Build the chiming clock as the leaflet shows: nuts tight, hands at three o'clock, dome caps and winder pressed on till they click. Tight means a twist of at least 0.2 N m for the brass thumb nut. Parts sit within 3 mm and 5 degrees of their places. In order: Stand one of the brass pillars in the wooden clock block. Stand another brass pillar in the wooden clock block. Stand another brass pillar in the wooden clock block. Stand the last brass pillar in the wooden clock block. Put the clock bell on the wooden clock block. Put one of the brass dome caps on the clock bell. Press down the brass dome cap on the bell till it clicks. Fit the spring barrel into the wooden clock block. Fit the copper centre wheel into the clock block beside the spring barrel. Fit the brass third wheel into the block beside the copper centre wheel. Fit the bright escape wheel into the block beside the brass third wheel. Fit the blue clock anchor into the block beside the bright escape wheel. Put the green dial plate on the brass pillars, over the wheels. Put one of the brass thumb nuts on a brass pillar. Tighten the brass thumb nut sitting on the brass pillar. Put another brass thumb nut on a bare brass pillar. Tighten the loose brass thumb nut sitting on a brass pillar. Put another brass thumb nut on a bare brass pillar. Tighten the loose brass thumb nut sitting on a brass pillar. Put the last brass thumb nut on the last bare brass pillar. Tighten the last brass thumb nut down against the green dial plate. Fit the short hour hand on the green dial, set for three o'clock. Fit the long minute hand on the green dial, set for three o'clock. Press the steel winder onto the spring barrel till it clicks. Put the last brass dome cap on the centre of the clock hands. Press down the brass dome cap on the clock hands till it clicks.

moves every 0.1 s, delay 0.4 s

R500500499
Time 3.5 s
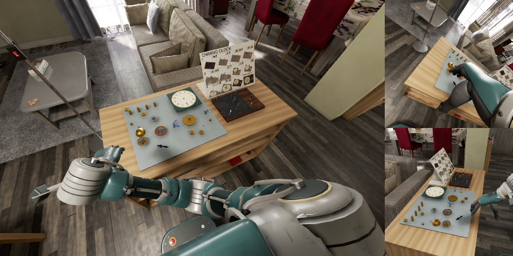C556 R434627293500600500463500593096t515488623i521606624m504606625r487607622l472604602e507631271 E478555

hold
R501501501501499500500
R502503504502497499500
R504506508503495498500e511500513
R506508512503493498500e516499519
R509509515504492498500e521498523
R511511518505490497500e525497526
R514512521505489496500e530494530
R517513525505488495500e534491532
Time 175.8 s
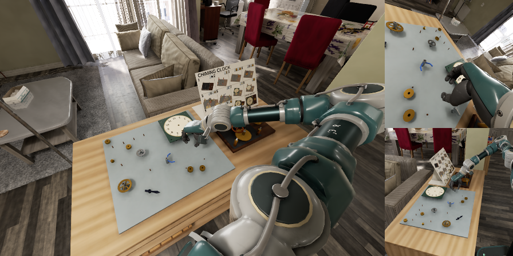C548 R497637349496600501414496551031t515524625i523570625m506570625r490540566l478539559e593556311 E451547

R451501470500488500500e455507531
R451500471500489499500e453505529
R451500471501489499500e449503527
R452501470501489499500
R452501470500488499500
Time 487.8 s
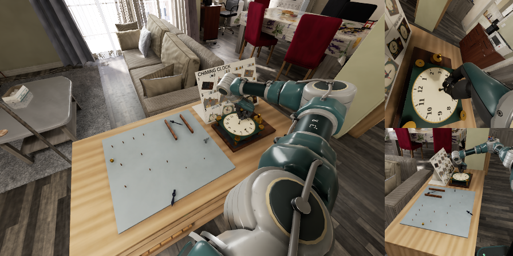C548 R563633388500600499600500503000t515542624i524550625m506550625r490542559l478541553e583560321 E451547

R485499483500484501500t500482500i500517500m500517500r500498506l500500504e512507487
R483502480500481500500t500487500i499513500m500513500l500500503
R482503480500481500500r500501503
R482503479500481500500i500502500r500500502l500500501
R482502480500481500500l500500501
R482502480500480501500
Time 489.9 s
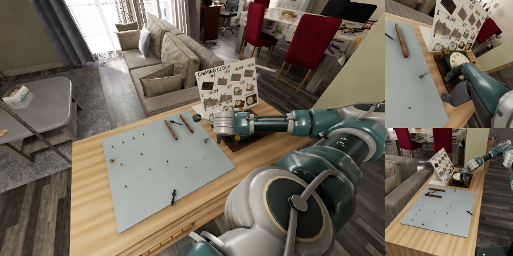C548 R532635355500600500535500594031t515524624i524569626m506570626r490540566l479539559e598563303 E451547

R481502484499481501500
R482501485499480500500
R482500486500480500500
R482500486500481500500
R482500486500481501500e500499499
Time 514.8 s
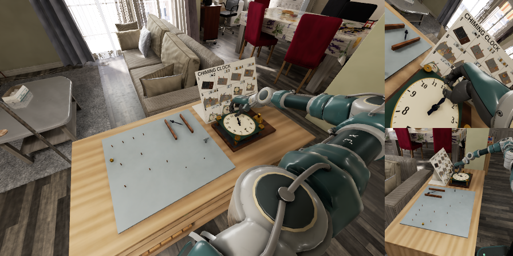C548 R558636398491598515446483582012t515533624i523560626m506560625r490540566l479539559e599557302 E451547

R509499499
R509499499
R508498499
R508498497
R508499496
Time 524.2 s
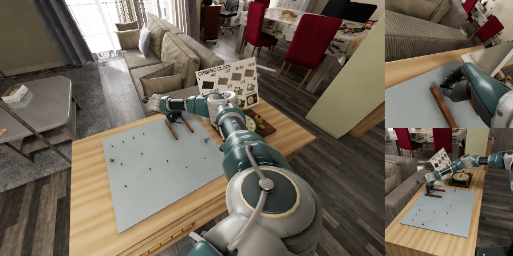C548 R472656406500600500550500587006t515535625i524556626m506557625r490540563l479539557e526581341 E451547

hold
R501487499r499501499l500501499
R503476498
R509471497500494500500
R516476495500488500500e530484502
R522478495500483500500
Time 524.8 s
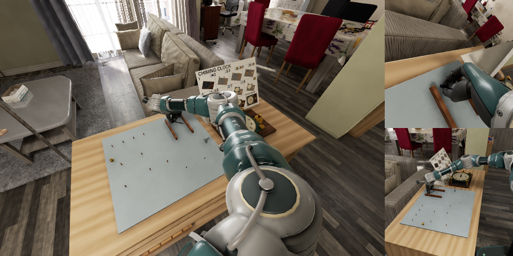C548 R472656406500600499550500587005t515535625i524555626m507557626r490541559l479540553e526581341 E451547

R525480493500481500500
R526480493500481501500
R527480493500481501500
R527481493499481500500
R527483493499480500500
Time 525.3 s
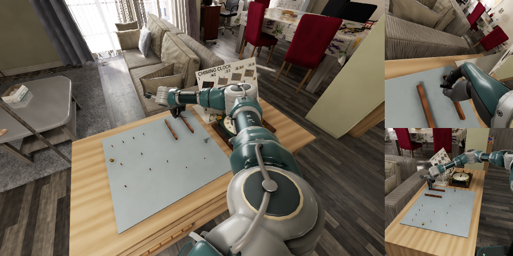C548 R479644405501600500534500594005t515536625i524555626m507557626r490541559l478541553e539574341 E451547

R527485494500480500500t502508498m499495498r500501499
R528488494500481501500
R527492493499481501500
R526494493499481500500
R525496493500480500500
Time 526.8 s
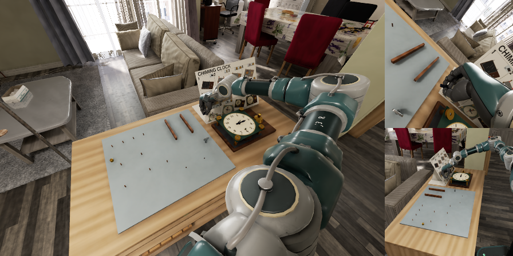C548 R520631397500600500436501577005t516536625i524556626m506556626r490542558l478541553e585555320 E451547

R526494493500480501500
R526494493500480500500
R526493493500480500500i499495498m500497498
R526493493500480500500
R526493493500480500500
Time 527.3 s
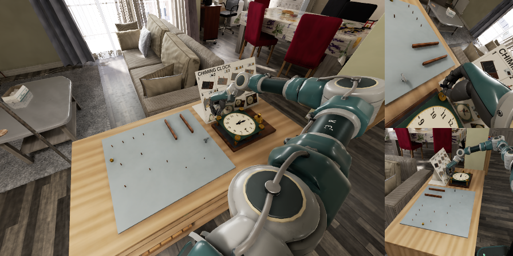C548 R533629394500600500414500551005t516536625i524556626m506556626r490542558l478541553e589554315 E451547

R526492493499481500500
R526491494499481500500
R526491494500480500500
R526492493500480500500
R524493494500481500500
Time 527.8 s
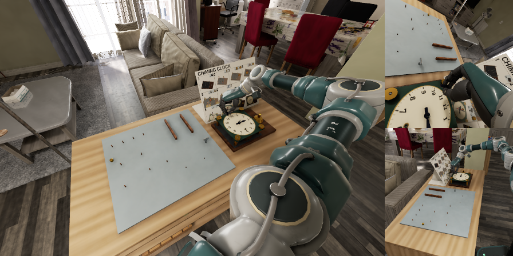C548 R547626391500600501402500519005t516536625i525556626m506556625r490542558l478541553e590555314 E451547

R521496494500483500500
R515505496500488499500
R509512496499494499500t500506498i498496499
R503510498t500505498i499497499m500498499r500500501l501499501
R501504498
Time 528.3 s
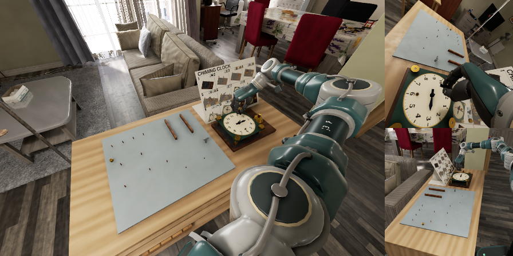C548 R560623388499600501401499485005t516536625i525556626m506556625r490542558l478541553e588556316 E451547

Rr500499502
Rl500500501
hold
hold
hold
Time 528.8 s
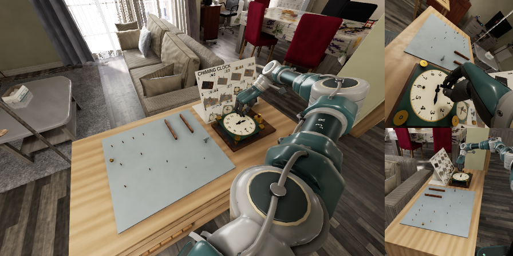C548 R563626388500600500403500477005t515536624i524556626m506556625r490542559l479540553e585557319 E451547

hold
Rt501506499i499496499
R498499498
Rr500500499
Rt501507498
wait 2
R500504498502501502500t501505499
R501508497503503504500
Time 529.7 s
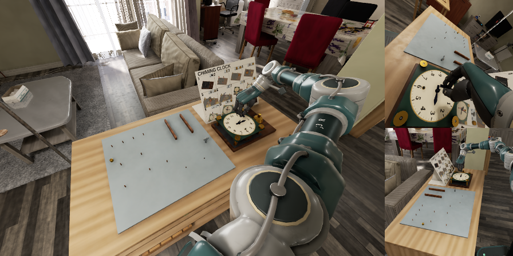C548 R563626387500600500403500477005t515536625i524556626m506556625r490541560l478540554e585557319 E451547

R502511497504504505500
R502512497504504505500t501506498r500500501
R501511497504504504500
R501508498503504504500
R500504498
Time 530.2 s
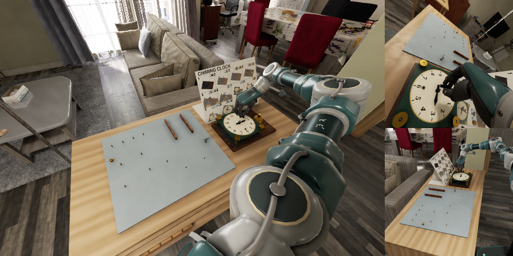C548 R563628387498600502402498479005t515536625i524556626m506556625r490541559l478540554e586557318 E451547

R500502498501501501500
R499503498
R499504498
R499503499
R499501499
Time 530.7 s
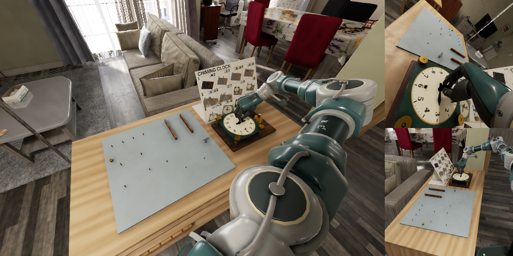C548 R564633387491599507401492485005t515536624i524556626m506556625r490541560l478540554e588557316 E451547

hold
hold
R499505498
R499510498
R499509499
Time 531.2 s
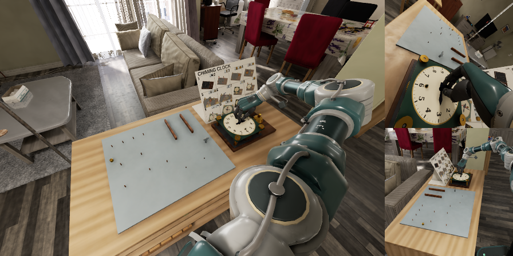C548 R564635387491599508402492485005t515536624i524556626m506556625r490541560l478540554e588557316 E451547

hold
hold
hold
Rt501503499i499498499m500499499
Rt501500500i500501500m500499500
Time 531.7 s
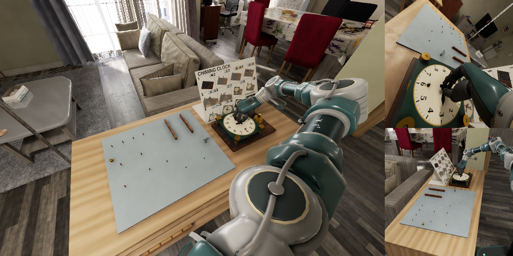C548 R564638387491599508402492485005t515536625i524556626m506556625r490541560l478540554e586558318 E451547

Rt500499500m500501500
R500499498t500499500i500502500m500502500
Rt500498500i500502500m500503500
Rt500497500i500503500m500503500
Rt500495500i500507500m500506500r500500502l500500502
Rl501499503
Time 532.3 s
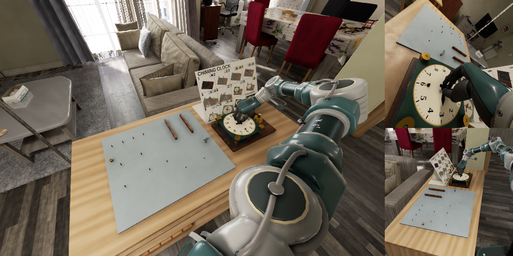C548 R564638387491599508402492485007t516534625i524557626m506557625r490541560l478540554e586558318 E451547

R499499498t500498500r500500502l501498503
Rr500500502l501499503
Ri499500499r500500502l500500502
Rr500500502
Rl500500501
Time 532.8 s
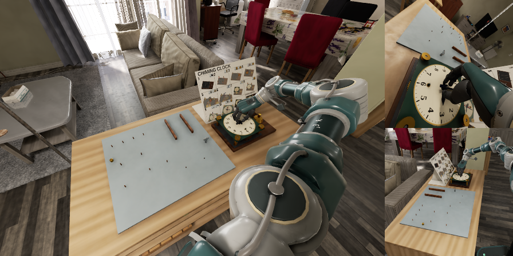C548 R564638387491599508402492485019t515529625i524564626m506563625r490541562l478540556e586558318 E451547

Rr500499501
Rr500499501
R498494498t500495499i500505500m500505500
R496484497500501500500
R492480495499505500500t500496500
R485484492498511500500
R480489490498516500500
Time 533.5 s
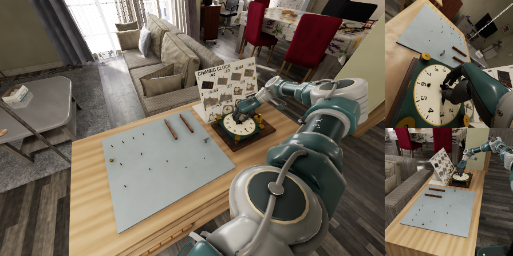C548 R564638387491599508402492485021t515529625i523565625m506564625r490540566l479539560e587558318 E451547

R477492489498519500500e515495481
R476493488498519500500
R474494488497519500500
R475495488497519499500
R475497489498519499500
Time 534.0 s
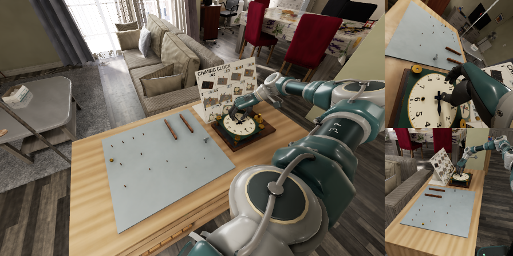C548 R557631384493599507400492501030t515524624i523569625m506569625r490540566l479539560e592555311 E451547

R476498489498519500500
R475499489498519500500
R476500489498519499500
R476501489498519499500
R478502490499517499500
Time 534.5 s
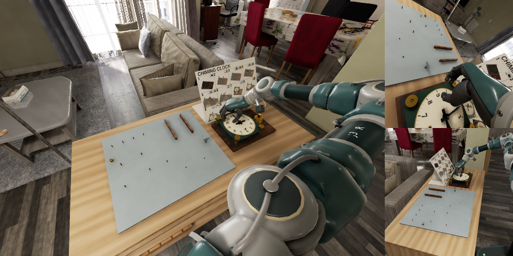C548 R545629379495600504406494535030t515524624i523569625m506569625r490540566l479539560e598549303 E451547

R482503491499514499500
R486503493499512499500
R488503494500511499500
R494502496500510500500
R498501497500509500500
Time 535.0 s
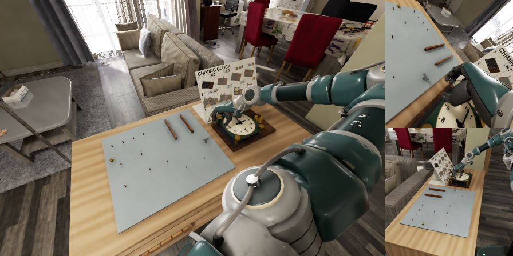C548 R534629375497600503420496560030t515524624i523569625m506569625r490540566l479539560e595539304 E451547

R498501498500507499500
R489506494499504500500e448471528
R486508492499503500500e457483523
R489506493499503500500e470492516
R493503495500504500500e479496510
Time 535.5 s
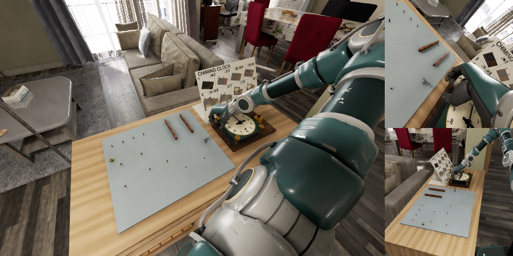C548 R530630373499600503433497575030t515524624i523569625m506569625r490540566l479539560e582523311 E451547

R494504495500505500500
R489508493499510499500
R484511493499514499500
R485516492499512499500
R491518495500507499500
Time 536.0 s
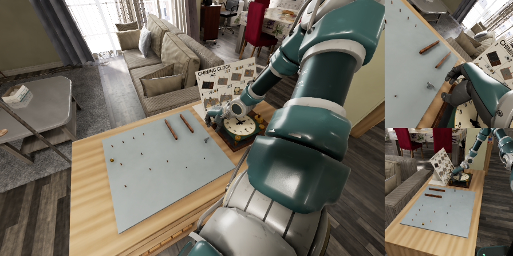C548 R525633371499600501438498578030t515524624i523569625m506569625r490540566l479539560e562512321 E451547

R498512497
R500504498
hold
hold
hold
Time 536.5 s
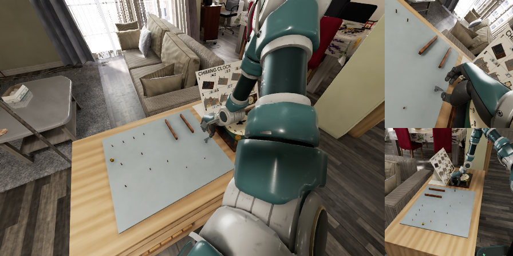C548 R519641368500600500452501588030t515524624i523569625m506569625r490540566l479539560e542513329 E451547

hold
hold
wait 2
R499507499t500506500i500496500m500495500
R497515499500499500500
R497519499t500506500i500496500m500495500
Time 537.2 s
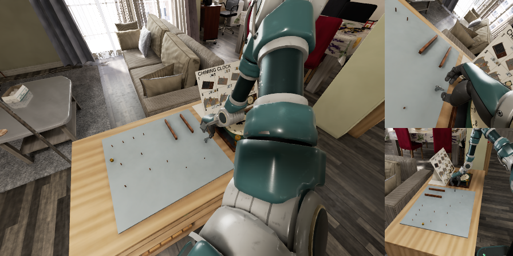C548 R519641368500600500452500588030t515524624i523569625m506569625r490540566l479539560e541514330 E451547

R498516499t500505500i500496500m500495500
R499514499i500496500
R500512498t499500500i500499500m501500500
R500508498t500504499i500499500m500498499l500500499
Rt500501500i500498500m500499500l501500500
R500499499
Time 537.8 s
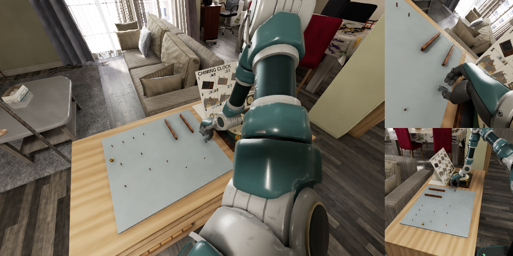C548 R518648368500600500451501587017t515531625i523564625m506563625r490540566l479539560e540520334 E451547

Rt500501500m500498500
Rt500505500i500496500m500495500
hold
Rt500504500i500496500m500495500
Rt500504500i500496500m500495500
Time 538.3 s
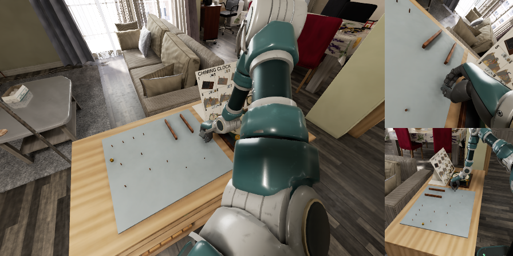C548 R518651368500600500451500587012t515534624i523561625m506560625r490540566l479539559e540523335 E451547

Ri500496500m500495500
Rt500502499i500499500m500499499
Rt500506497i500499499m500498498r500500499l500500499
Rt501511496i499497498m500496497r500500497l500500498
Rt501512496i499495498m499495497l500500497
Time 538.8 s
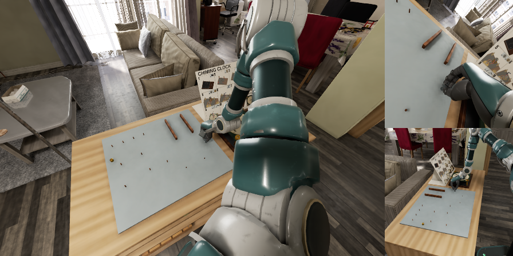C548 R518651368500600500451500587002t515538625i524556625m506554626r490540566l479539560e540523335 E451547

Rr500500497
Rr500500497l501501497
Rr500500497
R500497499r500500497l501501498
R501488499r500501497l500500498
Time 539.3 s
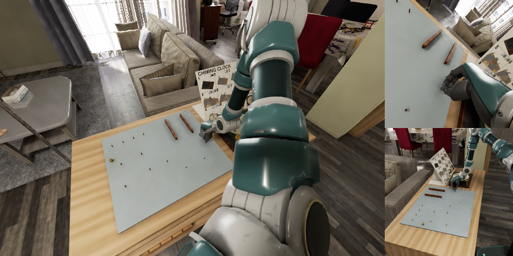C548 R518651368500600500451500587000t516540624i524556625m506554625r490540563l479539558e540523335 E451547

R504476499
R514468501r500501498l500500498
R525466502
R536467505
R543470506500501500500r499501499l500501499
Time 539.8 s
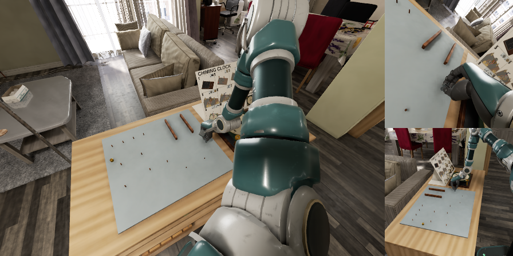C548 R518651368500600500451500587000t515540624i524556625m506554625r490540560l479540554e540522335 E451547

R549480507
R550491507500501500500e562512470
R546498506t500510497r500501499l500501499e551517476
R541497506500501500500e527510486
R539495506500501499500
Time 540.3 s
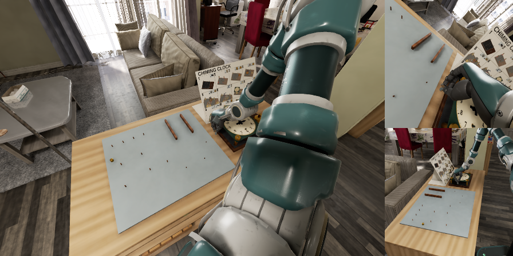C548 R532633370500600500452500588000t516540624i524556625m506554625r490541557l479540552e556509322 E451547

R541490506500501499500
R542488505
R532498503
R519510501
R507512500
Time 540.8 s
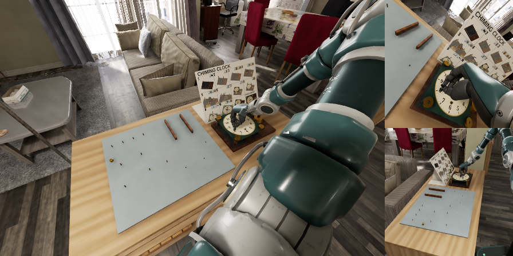C548 R555630375500600500453500589000t516540624i524556625m506554625r490542556l478542551e574512312 E451547

R502504500
hold
hold
hold
hold
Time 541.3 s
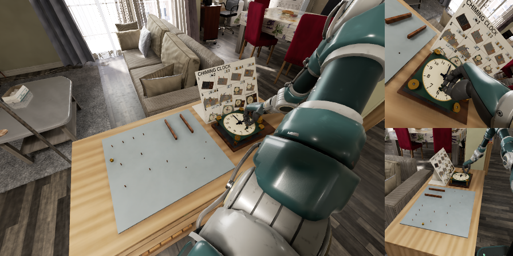C548 R569631376500600499454500589000t516540624i524556625m506554625r490543556l478542550e570513315 E451547

hold
R499499499501497501500
R498498499501494503500
R498498500501493503500
R499499500501494503500
R499499499501496502500
